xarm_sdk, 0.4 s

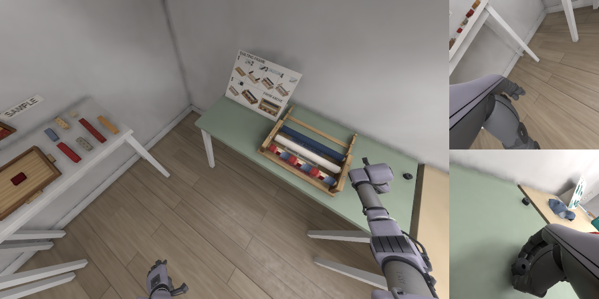R 315 -769 817, -1 0 -100, -26 -97 0, 29, tips 15 24 124, 22 68 126, 5 68 125, -11 40 66, -27 38 59. L 84 265 753, -25 5 -97, -87 -45 20, 96, tips 15 12 123, 26 -105 124, 5 -106 125, -16 -106 122, -40 -102 103. Base. Camera 224 -10 1597, 47 -7 -88, -16 -99 0
right.set_servo_cartesian([314.9, -768.8, 816.9, -179.9, 0.3, -14.9])
right.set_gripper_position(260)
right.move_thumb(15.1, 23.7, 124.4)
right.move_index(22.4, 68.1, 125.5)
right.move_middle(5.0, 68.0, 125.0)
right.move_ring(-11.3, 40.2, 65.5)
right.move_little(-27.0, 37.5, 59.1)
left.set_servo_cartesian([84.2, 265.2, 752.9, 168.1, 9.4, -64.3])
left.set_gripper_position(850)
left.move_thumb(15.0, 12.0, 123.1)
left.move_index(25.9, -105.4, 124.4)
left.move_middle(5.0, -106.2, 125.3)
left.move_ring(-16.1, -106.4, 121.7)
left.move_little(-39.7, -102.0, 103.2)
base.move(0.0, 0.0, 0.0)

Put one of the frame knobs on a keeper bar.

right.set_servo_cartesian([314.9, -768.8, 821.8, -179.9, 0.3, -14.9])
right.set_gripper_position(103)
right.move_thumb(16.1, 40.7, 120.4)
right.move_index(21.3, 57.8, 122.6)
right.move_middle(5.0, 59.4, 122.0)
right.move_ring(-11.4, 40.3, 60.2)
right.move_little(-27.0, 37.5, 55.8)
base.move(-0.1, -0.2, 0.0)
